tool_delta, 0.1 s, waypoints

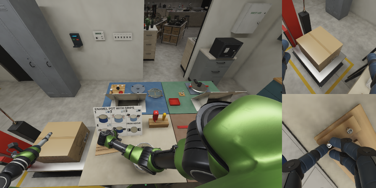R -226 930 340, 0 100 0, -38 0 -92, 1, tips 0 -10 146, 12 10 147, -12 7 146. L -579 582 196, -59 53 61, 71 0 70, 126, tips 0 75 145, 12 -74 147, -12 -74 147. Base. Camera 1848, 0 71 71, 100 0 0

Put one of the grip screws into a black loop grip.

R500500487500500501499t500501499i500497499m500501500 L500500500 B500500500
